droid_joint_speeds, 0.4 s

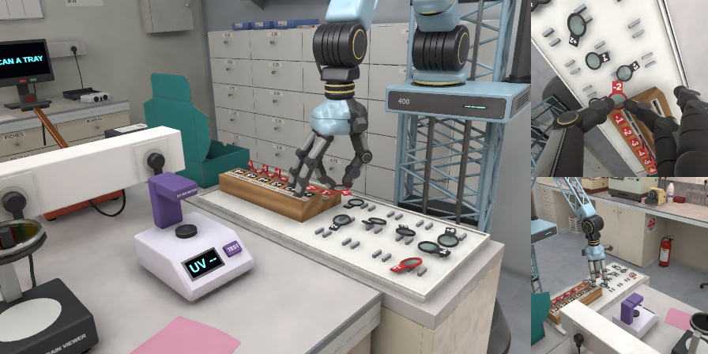R joints 0 33 2 110 -1 37 40, 685 22 99, 1 1 -100, 80 -61 0, 14, tips 0 -20 176, 30 98 175, 0 17 178, -30 96 176. Torso joints 597. Camera 1427 468 430, -70 -62 -35, -65 76 -5

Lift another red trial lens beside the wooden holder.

[0.07, 0.18, -0.12, -0.34, 0.12, 0.16, 0.21, 1.00, 0.000, 0.000, 0.000, 0.000, -0.004, -0.001, 0.000, 0.000, 0.000, 0.000, 0.003, -0.003, 0.000]
